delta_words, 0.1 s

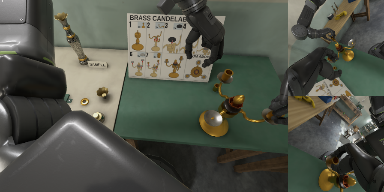R 383 391 177, -1 100 -1, -17 -1 -99, 20, tips 15 29 124, 24 65 125, 7 64 125, -10 41 64, -21 39 58. L 158 316 325, 0 100 0, -84 0 54, 36, tips 15 -21 124, 24 -73 126, 6 -72 125, -10 -40 66, -22 -39 59. Base. Head 35 57. Camera 608, -2 85 52, 100 2 0

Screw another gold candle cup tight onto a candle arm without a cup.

R right 1 cw 25 close 15t501512496i499493498m499494498r500500497l500500497 L right 0 open 1t500500500i500500500m500500500r500500500l500500500 B500500500
